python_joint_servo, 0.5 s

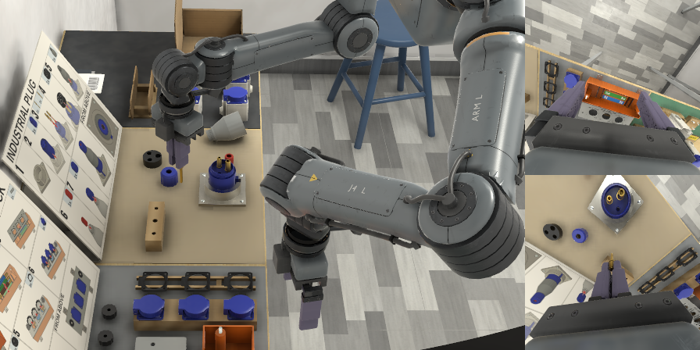R joints 0 0 -11 93 -7 -93 -21, 425 -157 144, 0 0 -100, -63 78 0, 8. L joints 54 64 -91 122 -68 -31 142, 290 290 212, 0 0 -100, 0 100 0, 94. Torso joints 679. Base. Camera 573 1152 1271, -18 -73 -66, -98 21 3
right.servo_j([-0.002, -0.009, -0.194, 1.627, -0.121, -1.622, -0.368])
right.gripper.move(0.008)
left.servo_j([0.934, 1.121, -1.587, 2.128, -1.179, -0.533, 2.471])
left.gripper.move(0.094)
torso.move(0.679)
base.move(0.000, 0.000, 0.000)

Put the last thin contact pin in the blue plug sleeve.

right.servo_j([-0.250, 0.025, -0.139, 1.881, -0.142, -1.629, -0.402])
right.gripper.move(0.000)
left.servo_j([0.935, 1.121, -1.587, 2.128, -1.179, -0.534, 2.472])
